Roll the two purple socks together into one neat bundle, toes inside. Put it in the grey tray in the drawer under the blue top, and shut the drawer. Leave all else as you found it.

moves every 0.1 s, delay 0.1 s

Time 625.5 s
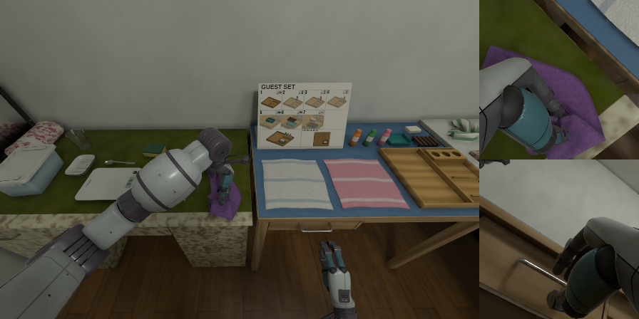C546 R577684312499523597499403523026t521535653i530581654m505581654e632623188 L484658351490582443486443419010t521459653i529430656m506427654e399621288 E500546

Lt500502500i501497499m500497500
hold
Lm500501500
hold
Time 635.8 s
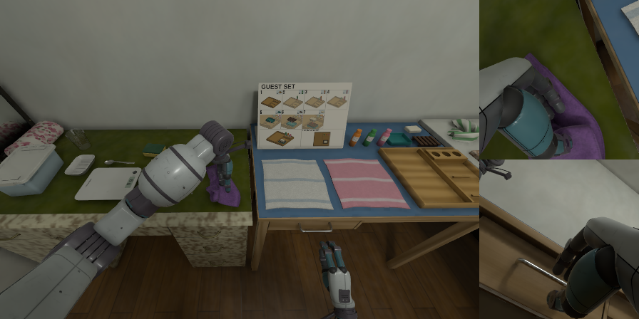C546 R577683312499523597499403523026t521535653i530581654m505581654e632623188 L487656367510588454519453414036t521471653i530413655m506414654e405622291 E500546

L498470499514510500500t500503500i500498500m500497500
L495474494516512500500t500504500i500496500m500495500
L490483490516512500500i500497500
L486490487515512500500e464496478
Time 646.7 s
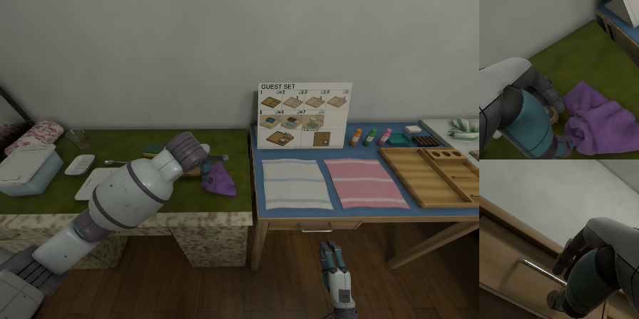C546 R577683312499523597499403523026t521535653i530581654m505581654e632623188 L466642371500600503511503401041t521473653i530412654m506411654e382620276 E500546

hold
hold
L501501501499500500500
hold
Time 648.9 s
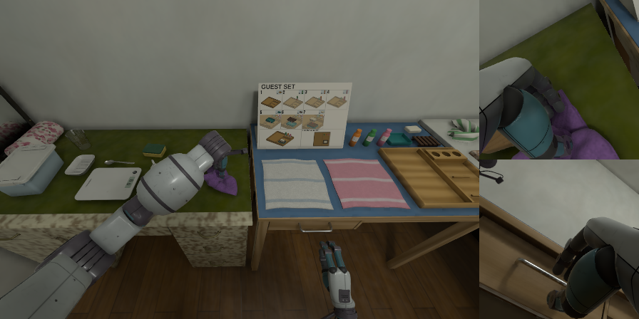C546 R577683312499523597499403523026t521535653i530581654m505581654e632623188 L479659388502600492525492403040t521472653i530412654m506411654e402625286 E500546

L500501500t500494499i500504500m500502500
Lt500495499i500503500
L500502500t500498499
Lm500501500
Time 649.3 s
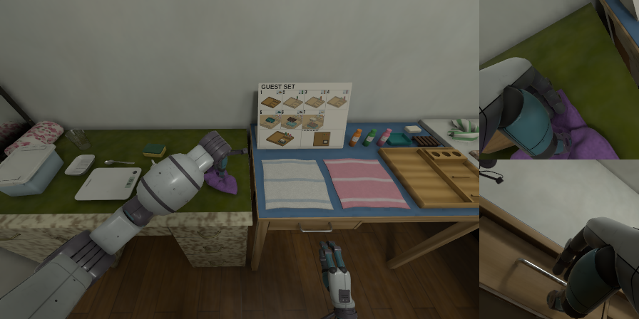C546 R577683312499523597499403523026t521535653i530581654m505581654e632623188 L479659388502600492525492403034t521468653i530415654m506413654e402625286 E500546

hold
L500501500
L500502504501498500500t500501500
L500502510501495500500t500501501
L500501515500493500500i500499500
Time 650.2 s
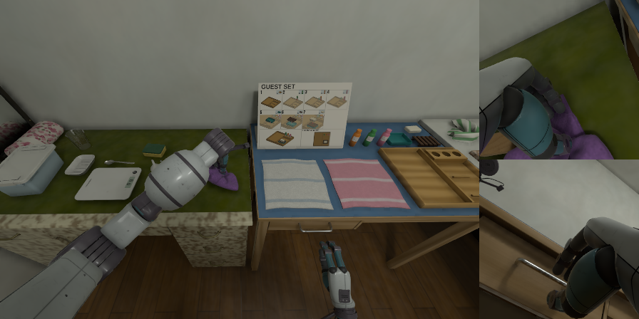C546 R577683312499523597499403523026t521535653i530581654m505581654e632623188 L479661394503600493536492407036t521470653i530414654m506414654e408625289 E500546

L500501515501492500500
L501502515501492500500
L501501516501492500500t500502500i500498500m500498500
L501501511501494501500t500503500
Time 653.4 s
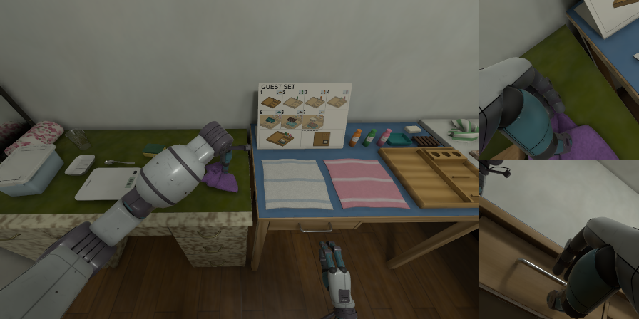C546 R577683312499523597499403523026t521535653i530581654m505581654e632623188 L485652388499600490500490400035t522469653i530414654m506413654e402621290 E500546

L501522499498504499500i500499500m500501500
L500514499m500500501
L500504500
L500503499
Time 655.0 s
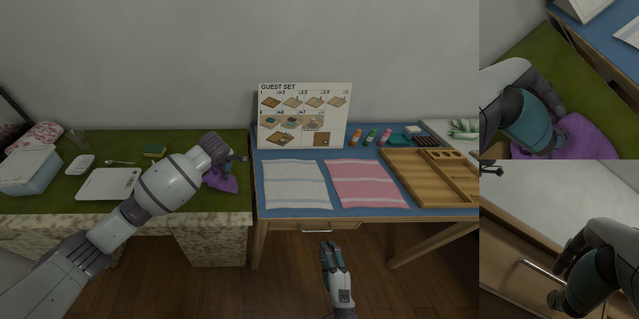C546 R577683312499523597499403523026t521535653i530581654m505581654e632623188 L486660384499600490492490401017t522461653i530422654m506427655e400624286 E500546

L500501496503500500500t500496500i500504500m500506499
L500502496504500500500t500496500i500504500m500505500
L500502496504500500500i500504500m500504500
L499502496505500500500t499496500i500504500m500505500
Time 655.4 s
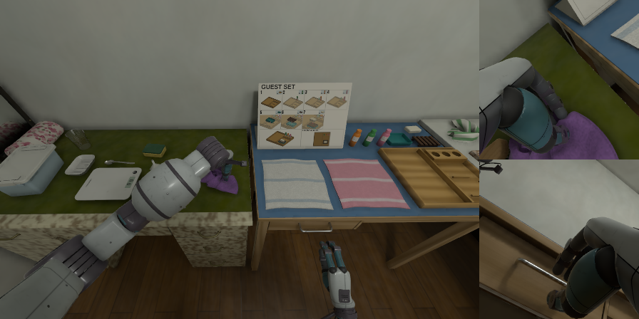C546 R577683312499523597499403523026t521535653i530581654m505581654e632623188 L486660383499600495492495400007t522457653i530426654m506433654e398625283 E500546

L499502498504500500500t499496500i500504500m500506500
L500503499t500495500i500504500
Lt500495500i500505500
Lt500493500i500505500
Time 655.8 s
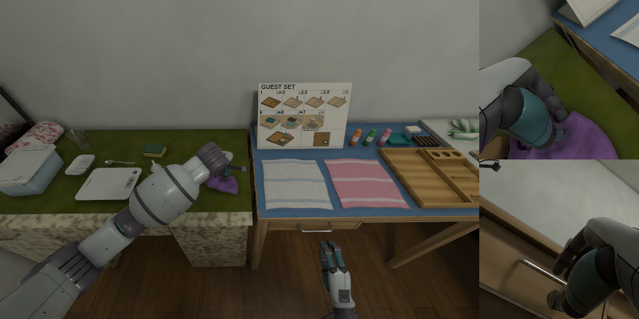C546 R577683312499523597499403523026t521535653i530581654m505581654e632623188 L485661382499600500492500400001t522455654i530430655m506436656e397627280 E500546

Lt500498499i500506500
Li500507499
Lt500493498i500505499m500504498
Lt501485496i500507497m500506497
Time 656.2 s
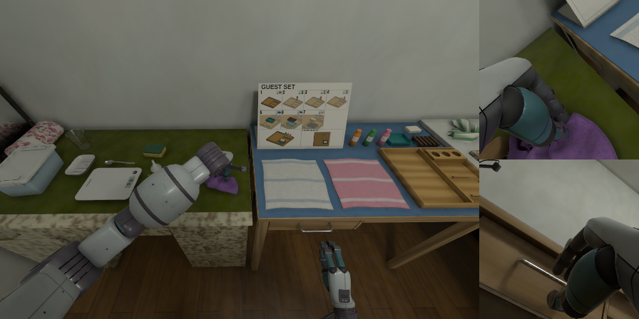C546 R577683312499523597499403523026t521535653i530581654m505581654e632623188 L485661382499600500492500400000t521455654i530434656m506437656e397627280 E500546

Lt502476493i499511495m501508496
Lt502472490i499514493m501510495
hold
L500500500
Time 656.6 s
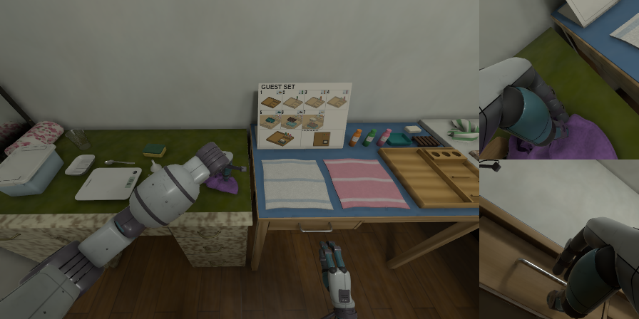C546 R577683312499523597499403523026t521535653i530581654m505581654e632623188 L485661382499600500492500400000t521452654i530434655m505437656e397627280 E500546

L500499500t502482493i499509496m501504496
L500498500t501501498i500493500m501488500
L500495500t500518499i500483500m501480500
L500491500t500522500i500477501m501477500
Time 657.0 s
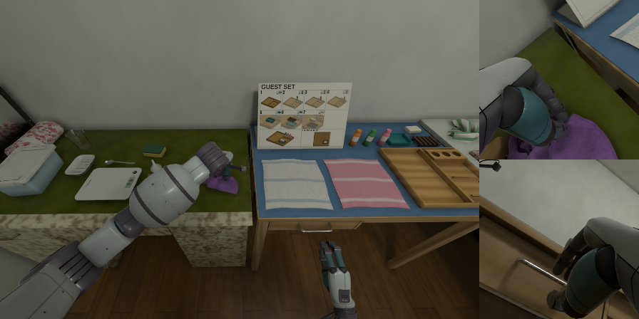C546 R577683312499523597499403523026t521535653i530581654m505581654e632623188 L485661382499600500492500400000t521452653i529433655m505434655e397627280 E500546

L501489498501500499500t500520500i500482500m501485499
L502489496t500508500i500492500m500492499
L502491494502500500500
L503490494502500500500i500501500m500499500
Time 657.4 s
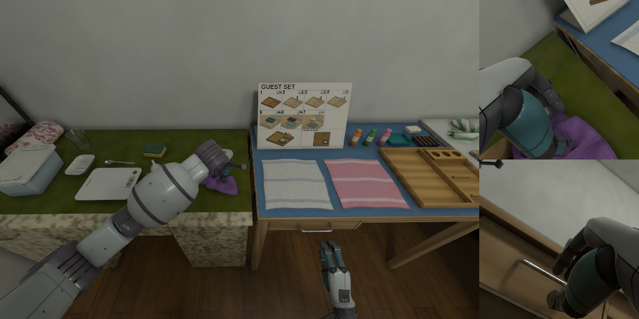C546 R577683312499523597499403523026t521535653i530581654m505581654e632623188 L486657381500600501492501400041t521473653i530411655m506412654e397626280 E500546

L503492493
L503491493502500500500
L503491493502500500500
L502491494502500499500
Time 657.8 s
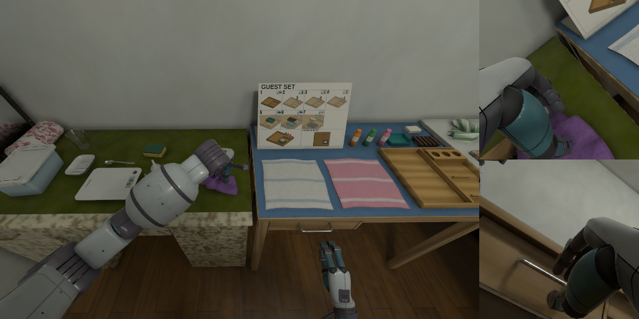C546 R577683312499523597499403523026t521535653i530581654m505581654e632623188 L487653378500600504492504400041t521473653i530412655m506411654e396627280 E500546

L502494496
hold
hold
L500500500
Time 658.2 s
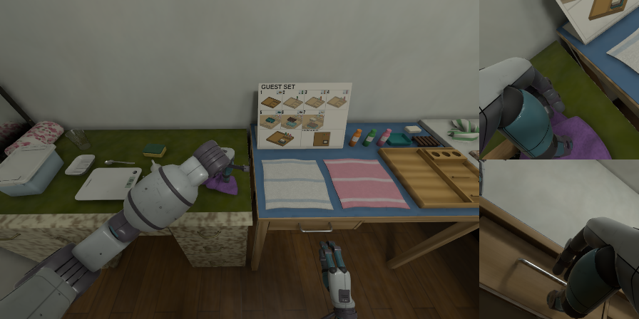C546 R577683312499523597499403523026t521535653i530581654m505581654e632623188 L488651377501600505492506400041t521473653i530412655m506411654e396627279 E500546

hold
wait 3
L500501501t500501500i500499500m500499500
L501507508496502501500i500498500
L502516517492504502500
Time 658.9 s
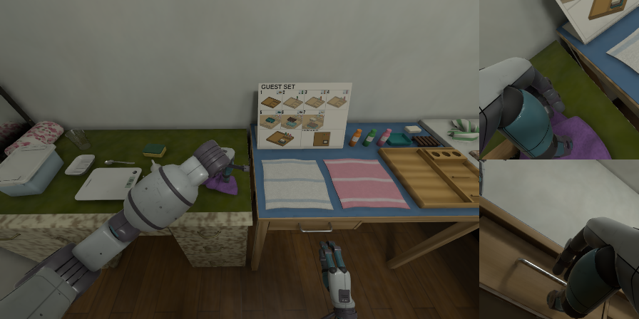C546 R577683312499523597499403523026t521535653i530581654m505581654e632623188 L488651377501600505491505400041t521473653i530411655m506411654e396627279 E500546

L502522517493504502500t500501500i500499500
L501524510
L500518502499500500500
L499509499
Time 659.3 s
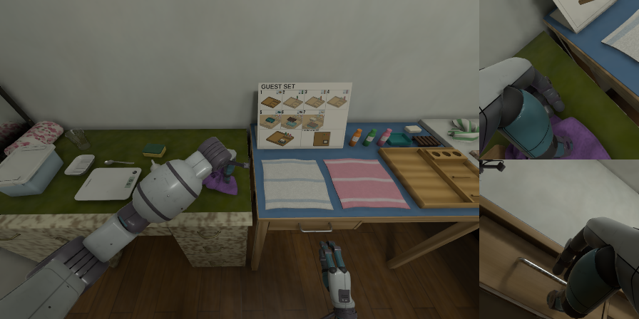C546 R577684312499524597499403524026t521535653i530581654m505581654e632623188 L488660382499600497487497401043t521474653i530410655m506410654e399626283 E500546

L500504499
L500504500
L500504500
L500503500t500499500i500502500m500501500
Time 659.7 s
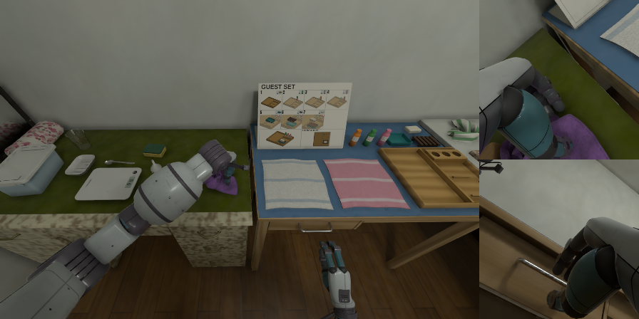C546 R577683312499523597499403523026t521535653i530581654m505581654e632623188 L488662382499600496488496401043t521474653i530410655m506410654e400627282 E500546

L500502499t500496500i500505500m500504500
L500502498t500495500i500506500m500505500
L500502497i500506500m500505500
L499502496t500496500i500506500m500505500
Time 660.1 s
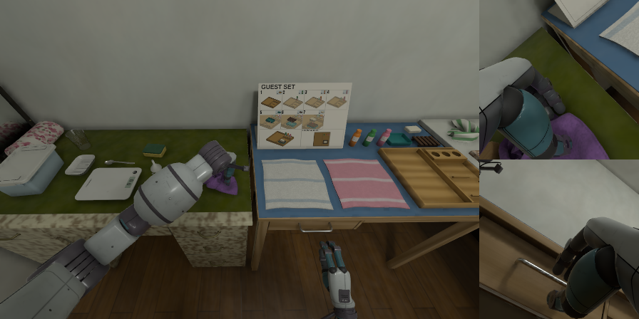C546 R577683312499523597499403523026t521535653i530581654m505581654e632623188 L488662381499600496488496401036t521471653i530415655m506414654e400627282 E500546

L499502496501500500500t501496500i500506500m500505500
L499503496t501497500i500506500m500505500
L499503497t500497500i500506500m500505500
L499502497t500497501i500506500m500505500
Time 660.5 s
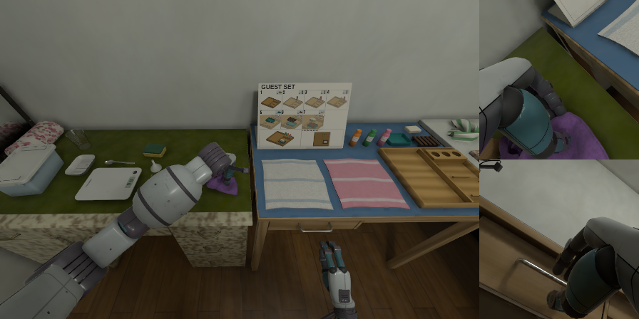C546 R577683312499523597499403523026t521535653i530581654m505581654e632623188 L488662380499600497487497401024t521466653i530422655m506420655e399628281 E500546

L499503496i500506500m500505500
L499503496501500499500t500497501i500506500m500505500
L499503496t500496500i500507500m500505500
L499503496501500500500t500495500i500507500m500505500
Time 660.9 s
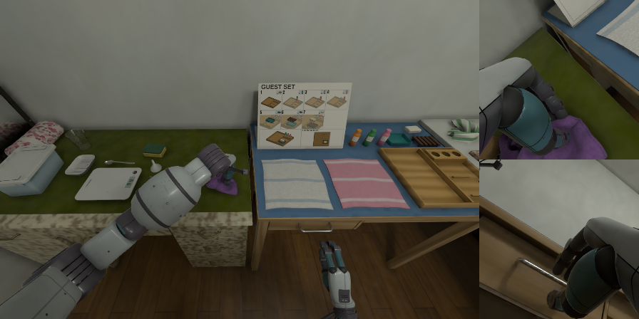C546 R577684312499523597499403523026t521535653i530581654m505581654e632623188 L488662378500600498487498401013t521460653i530429655m506426655e398628280 E500546

L499503496t500495500i500507499m500506500
L499503496501500500500t500496500i500507499m500506500
L499504496t500495500m500506499
L499504496501500500500t500494500i500503499m500507499
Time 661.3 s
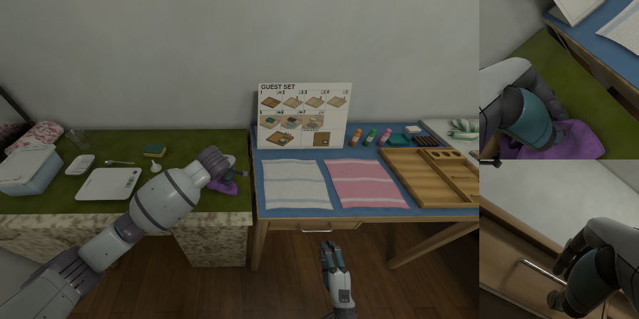C546 R577684312499523597499403523026t521535653i530581654m505581654e632623188 L488662377500600499487499401004t521456653i530434656m506431656e397628278 E500546

L500503497501500500500t500499500m500507499
Lt501494498i500507497m500504498
Lt502483495i499512496m500507496
Lt503474491i499516494m501509495
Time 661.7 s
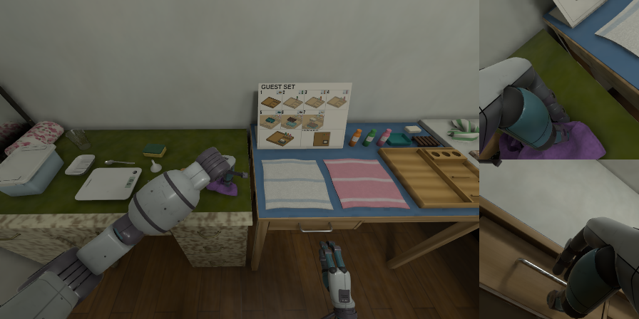C546 R577684312499523597499403523026t521535653i530581654m505581654e632623188 L488662377500600500487500401002t520458654i530438655m506434656e397629277 E500546

Lt504470490i499518493m501510495
hold
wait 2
L499490496505502499500
L498481490509504499500
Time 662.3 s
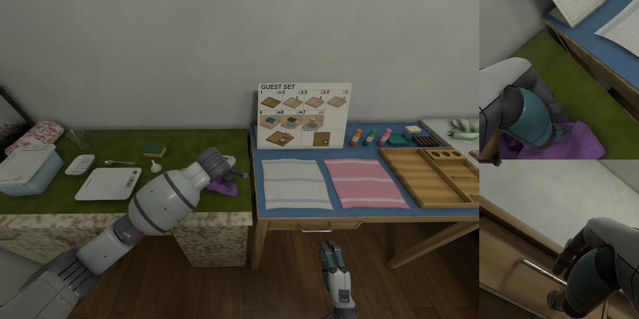C546 R577683312499523597499403523026t521535653i530581654m505581654e632623188 L488662376500600500487500401000t520457654i529437655m506435655e397629277 E500546

L497476483512505498500
L497478478512506498500
L497482474513507497500
L496488471513507497500e470499467
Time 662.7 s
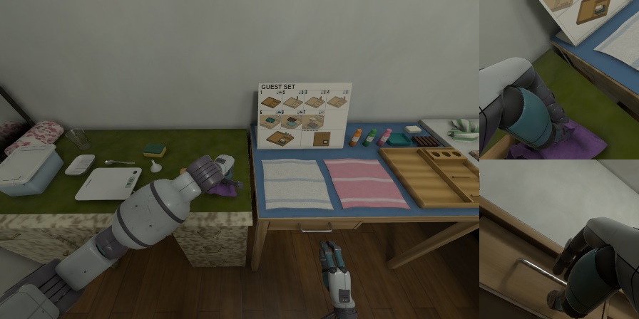C546 R577683312499523597499403523026t521535653i530581654m505581654e632623188 L487652370503599516480517403000t520457654i529437655m506435655e389629271 E500546

L495497468512508497500e469498463
L495502469511508497500e472498463
L497503479507505498500e482499474
hold
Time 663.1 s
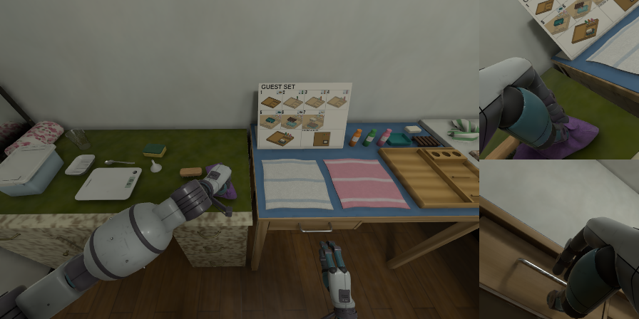C546 R577683312499523597499403523026t521535653i530581654m505581654e632623188 L485651359509594532472533410000t520457654i529437655m506435655e378628257 E500546

hold
hold
L500501500
hold
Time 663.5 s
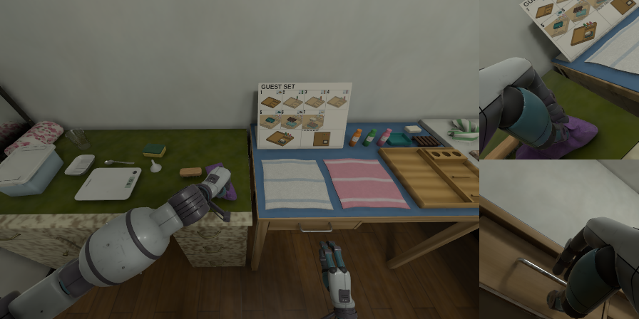C546 R577683312499523597499403523026t521535653i530581654m505581654e632623188 L485651358510594533471534410000t520457654i529437655m506435655e376628254 E500546

hold
hold
hold
L498503489503502498500
L497507478505503497500
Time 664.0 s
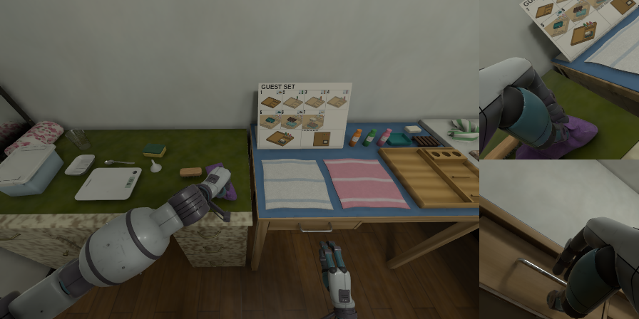C546 R577683312499523597499403523026t521535653i530581654m505581654e632623188 L485651358510594533471534411000t520457654i529437655m506435655e376628254 E500546

L495512472505503498500
L497514475504503499500
L497518478502504499500
L498519482t504472490i500518493
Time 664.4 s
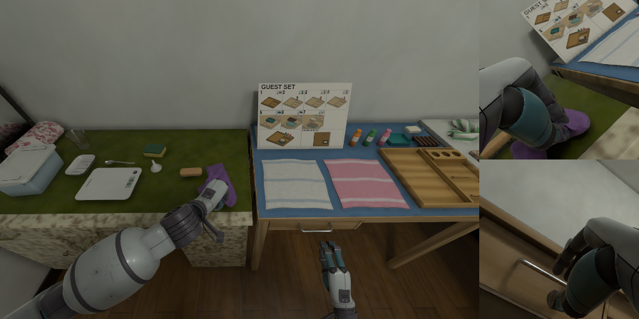C546 R577683312499523597499403523026t521535653i530581654m505581654e632623188 L484656348514591538468541414000t520457654i529437655m506435655e371629243 E500546

L498513489500502500500t503481493i501507497m500502497
L499506495t502498497i501492500m500490499
Lt501510499i500484501m500487500
Lt501513500i499481499m500484501
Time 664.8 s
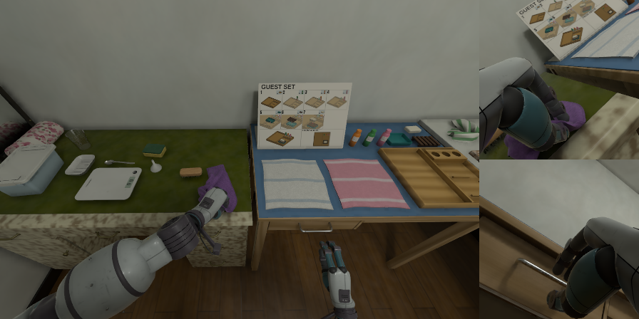C546 R577683312499523597499403523026t521535653i530581654m505581654e632623188 L483660344515591538466541415003t521455653i530433655m506430654e369628237 E500546

Lt500513501i500484499m500488501
Lt500505500i500493499m500494500
Lt500501500i500499500
hold
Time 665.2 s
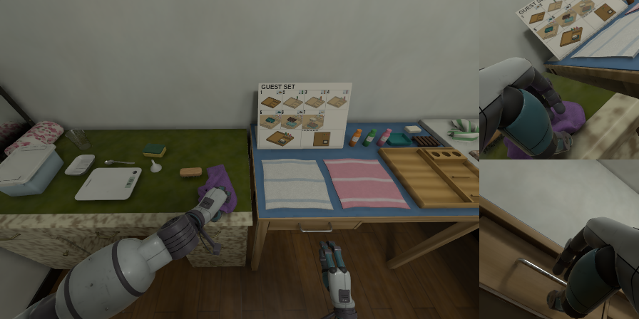C546 R577683312499523597499403523026t521535653i530581654m505581654e632623188 L483660344515591538466541415031t522468653i530416654m506417654e369628237 E500546

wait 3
L500497499t500502500i500498500m500498500e497497503
L500485496t500505500i500495500m500495500
L498472495499499500500t500506500i500494500m500494500
L491467499495495501500t500504500
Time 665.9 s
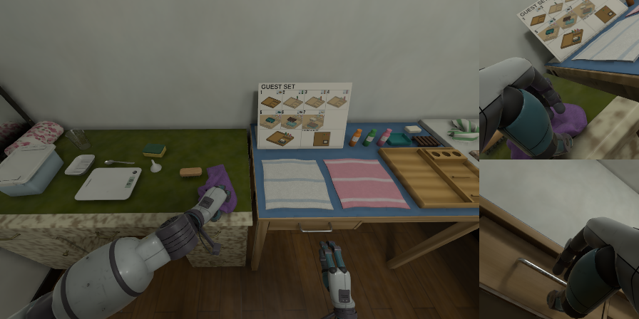C546 R577683312499523597499403523026t521535653i530581654m505581654e632623188 L483656343515591538466541415036t521470653i530414655m506414654e368627238 E500546

L485470506491491501500
L480477514489488502500e502493526
L477484518488487503500
L475487520487486503500
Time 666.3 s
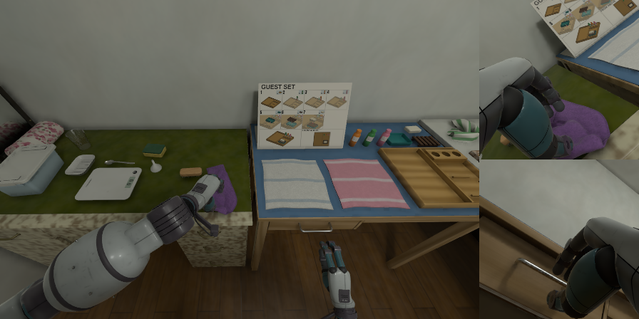C546 R577684312499523597499403523026t521535653i530581654m505581654e632623188 L476645346510595529477530407042t521473653i530411655m506411654e367625245 E500546

L475488520486485503500
L475487520487485503500
L476488519488486503500
L485492512492491502500
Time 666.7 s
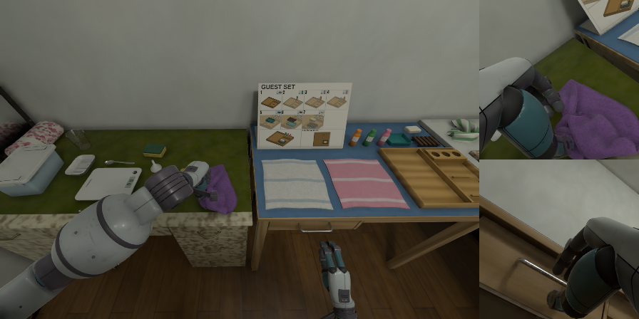C546 R577684312499523597499403523026t521535653i530581654m505581654e632623188 L466641353502599512495512401042t521473653i530411655m506410654e371623256 E500546

hold
L499500500
hold
hold
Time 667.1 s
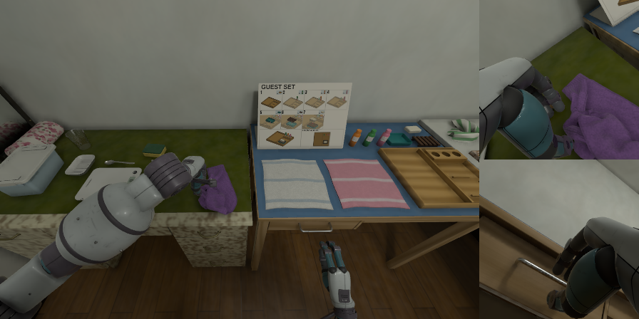C546 R577684312499523597499403523026t521535653i530581654m505581654e632623188 L463639355501600507501507400042t521473653i530411655m506410654e373623260 E500546

L506503505499508500500t500499500i500501500m500501500
L512505509499516501500e494490510
L515506512499520501500
L515505512499520500500
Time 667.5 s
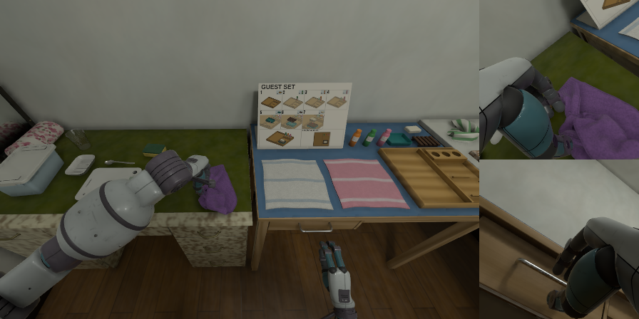C546 R577683312499523597499403523026t521535653i530581654m505581654e632623188 L466640357500600506487506401041t521472653i530411655m506411654e372621262 E500546

L515505512499520500500
L515506511499520500500
L515507511499520500500
L515510510499520499500
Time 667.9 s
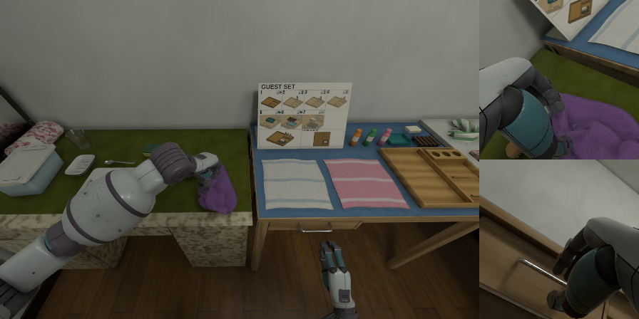C546 R577683312499523597499403523026t521535653i530581654m505581654e632623188 L473643361501600504460504408040t521472653i530412655m506411654e372617267 E500546

L513516507499520499500
L511521504499518499500
L507516502499512500500
hold
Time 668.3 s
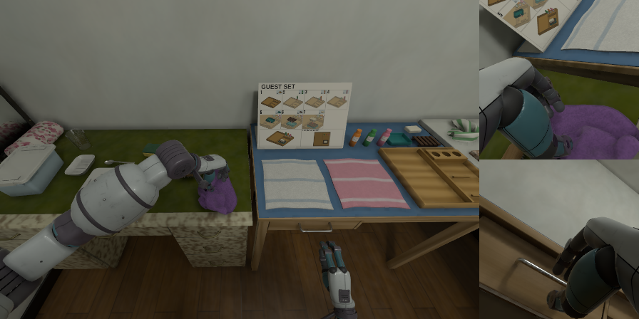C546 R577683312499523597499403523026t521535653i530581654m505581654e632623188 L478649363502600503438503422040t521472653i530412655m506411654e372615271 E500546

L500501500
hold
hold
hold
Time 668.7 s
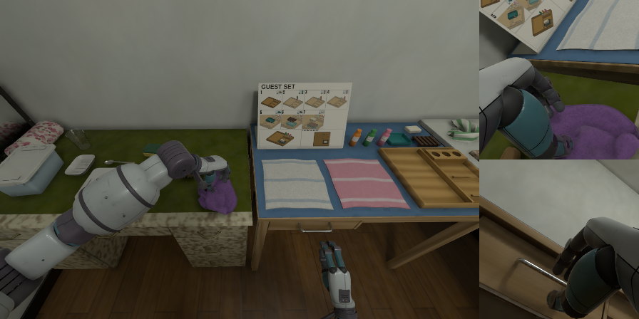C546 R577683312499523597499403523026t521535653i530581654m505581654e632623188 L478650364502600502436503423040t521472653i530412655m506411654e372615272 E500546

L500511500496498503500t500499500i500502500m500501500
L500521499492496506500t500497500
L501523499493497505500t500499500i500501500
L501517501497499503500t500497500i500502500m500501500
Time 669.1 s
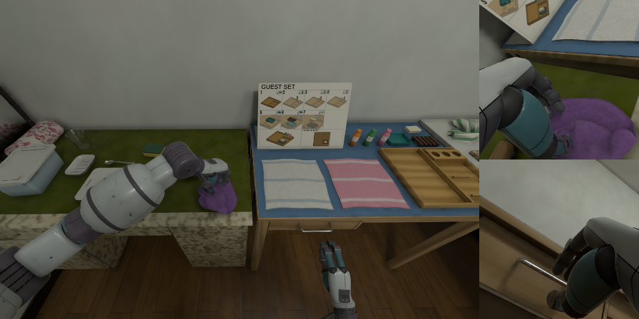C546 R577683312499523597499403523026t521535653i530581654m505581654e632623188 L478655363497600495439494421038t522471653i530413655m506412654e375616273 E500546

L499515500499500501500t500501500i501500500
L499514500i500499500
L500509500i500499500
L501504500t500499500i500502500m500501500
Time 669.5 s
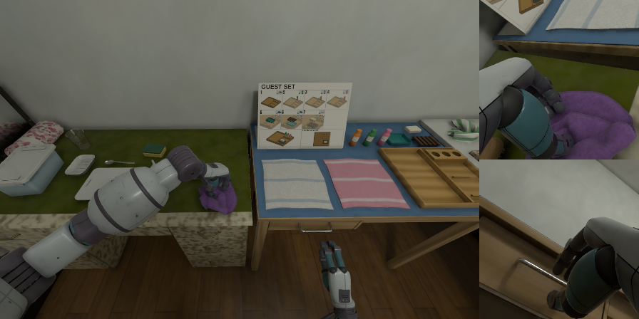C546 R577683312499523597499403523026t521535653i530581654m505581654e632623188 L478661363496600494439492421037t522471653i530413655m506413654e377617273 E500546

L500501499t500496500i500505500m500504500
L498501498m500504500
L497500497t500496500i500505500m500505500
L498500497t500496500i500505500m500505500
